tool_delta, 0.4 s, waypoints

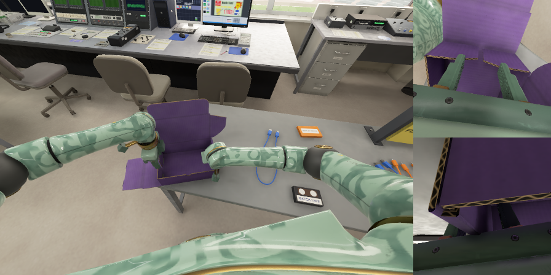R 35 598 355, -1 85 53, -98 9 -17, 42. L -202 540 299, -1 100 1, -12 -1 99, 53. Base. Head -11 53. Camera 627, 0 79 61, 100 0 0

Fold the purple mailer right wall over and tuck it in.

R504496511505498497500 L500499508501500500501 B500500500
